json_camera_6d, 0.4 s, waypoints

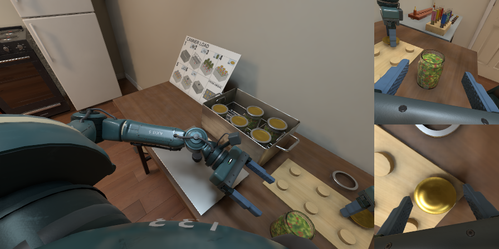R 501 256 445, -2 73 69, 99 9 -7, 83. L 183 169 382, 76 60 -25, -61 55 -57, 87. Base. Head 33 43. Camera 521, 0 -73 -68
{"right": {"position": [0.501, 0.256, 0.445], "rotation": [0.109, -0.681, 0.724, 0.994, 0.089, -0.067], "gripper": 0.083}, "left": {"position": [0.183, 0.169, 0.382], "rotation": [0.202, -0.590, -0.781, -0.614, 0.545, -0.571], "gripper": 0.087}, "base": [0.000, 0.000, 0.000], "head": [0.583, 0.750]}

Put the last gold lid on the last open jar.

{"right": {"position": [0.501, 0.256, 0.445], "rotation": [0.110, -0.681, 0.724, 0.994, 0.089, -0.067], "gripper": 0.050}, "left": {"position": [0.183, 0.170, 0.382], "rotation": [0.202, -0.590, -0.781, -0.614, 0.545, -0.571], "gripper": 0.087}, "base": [0.000, 0.000, 0.000], "head": [0.580, 0.750]}
